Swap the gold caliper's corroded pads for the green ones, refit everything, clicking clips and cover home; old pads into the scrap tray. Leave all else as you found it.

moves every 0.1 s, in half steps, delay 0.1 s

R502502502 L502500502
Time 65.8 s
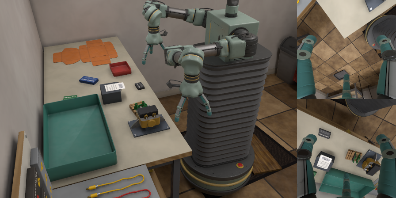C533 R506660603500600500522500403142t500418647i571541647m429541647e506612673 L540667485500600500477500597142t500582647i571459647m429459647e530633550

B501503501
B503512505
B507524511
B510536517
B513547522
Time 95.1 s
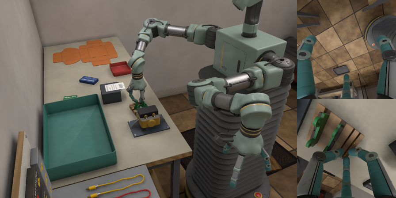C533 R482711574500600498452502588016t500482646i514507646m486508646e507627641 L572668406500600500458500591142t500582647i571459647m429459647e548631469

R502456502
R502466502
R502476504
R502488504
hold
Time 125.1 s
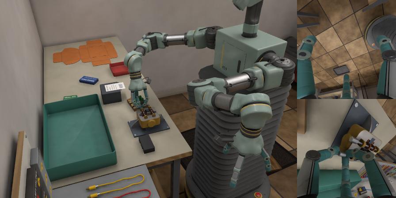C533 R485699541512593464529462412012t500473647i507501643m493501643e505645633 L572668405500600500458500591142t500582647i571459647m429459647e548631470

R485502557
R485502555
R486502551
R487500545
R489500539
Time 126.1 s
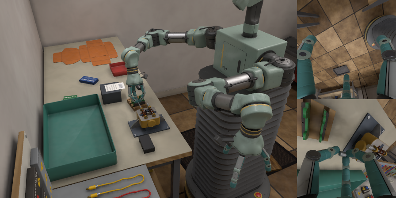C533 R481699554512593464529462412012t500473647i507502644m493502643e508644641 L572668405500600500458500591142t500582647i571459647m429459647e548631470

R499502510i485494491m516493489
R499502506i495498497m506497497
R502502504t500499500i501500500m499500500
R502500502t500497500i502501500m498501500
Rt500496500i502501499m498501499
Rt500495500i503501499m497501499
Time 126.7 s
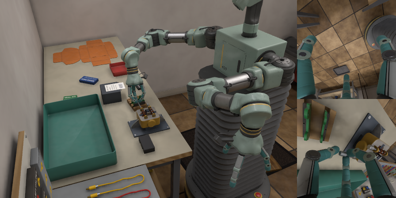C533 R481699554512593464528462412017t500471647i510504645m491504644e508644641 L572668406500600500458500591142t500582647i571459647m429459647e548631470

R502500504t500498500i513508501m488508501
R501500508t500502500i512509502m488508503
R499500512t500505500m490507503
R498498514t500505500
R499494510m498502501
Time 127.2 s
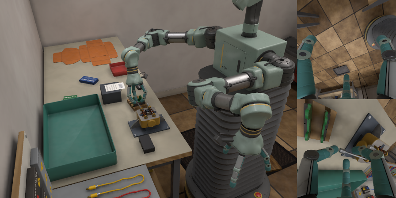C533 R480699555512593464528463412036t500471647i522512646m479511646e508644641 L572668406500600500458500591142t500582647i571459647m429459647e548631469

R501488508
R502472504m499501500
R504458502
R515452492
R530456481
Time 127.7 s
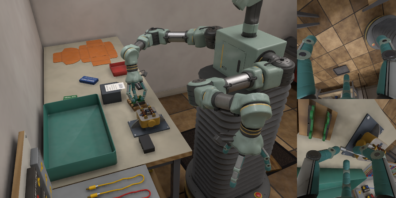C533 R480694555512593464528463412036t500474647i523513646m477513647e508641642 L572668406500600500458500591142t500582647i571459647m429459647e548631469

R552470466
R566484455
R568496454e478506451
R561506459e478504451
R544512471e481510455
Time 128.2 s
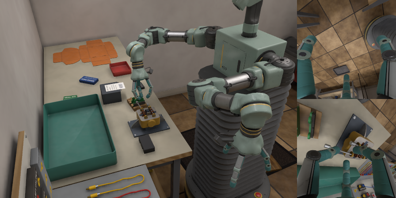C533 R491690548511593465528463412037t500474647i523513646m477513647e506641638 L572668406500600500458500591142t500582647i571459647m429459647e548631469

R528514483e484512462
R517512494e488514468
Re488508468
hold
hold
